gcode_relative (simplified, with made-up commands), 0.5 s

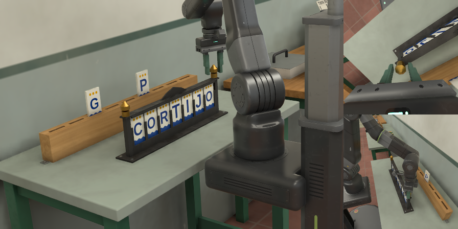R 416 -297 165, 0 0 -100, 47 88 0, 40. Base. Camera -732 1320 671, 61 -73 -32, -78 -62 -7

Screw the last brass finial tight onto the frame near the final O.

G91 G1 X-0.1 Y-0.7 Z-0.5 A0.2 B-0.1 C59.5 S39.6
